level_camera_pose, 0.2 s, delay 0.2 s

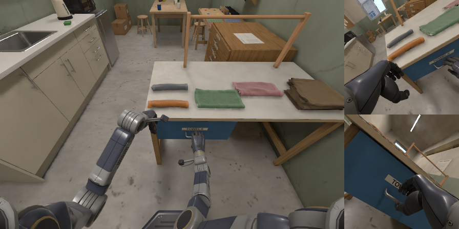R 133 745 461, 0 71 70, 0 -70 71, 29, tips 15 25 125, 21 69 125, 4 69 126, -12 70 121, -28 72 109. L -86 541 403, 15 99 5, 1 5 -100, 42, tips 15 -18 124, 21 -76 125, 4 -75 126, -13 -76 121, -27 -78 109. Base. Head 0 48. Camera 1415, 0 74 67, 100 0 0
R533686365500571570500430571029t500500500i500500500m500500500r500500500l500500500 L478635351515599505501505400042t500500500i500500500m500500500r500500500l500500500 B500500500 E500500

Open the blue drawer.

R533687366500571571500429571029 Ll500500501
